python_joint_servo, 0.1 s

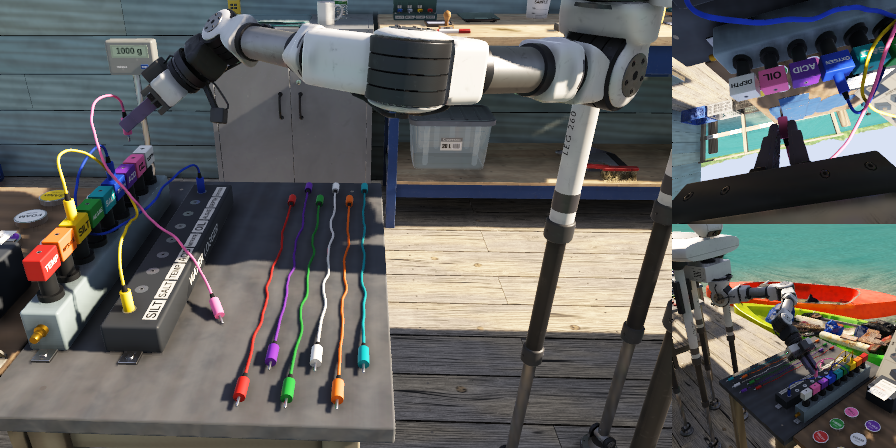R joints -20 97 92 90 -51 -58 -65, 913 -292 191, 75 -26 -60, 33 94 1, 12. Torso joints 628. Base. Camera 862 699 479, -26 -85 -46, -95 30 -1
arm.servo_j([-0.357, 1.697, 1.600, 1.577, -0.889, -1.020, -1.127])
arm.gripper.move(0.012)
torso.move(0.628)
base.move(0.000, 0.000, 0.000)

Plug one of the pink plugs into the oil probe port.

arm.servo_j([-0.354, 1.681, 1.606, 1.577, -0.873, -1.018, -1.137])
arm.gripper.move(0.000)
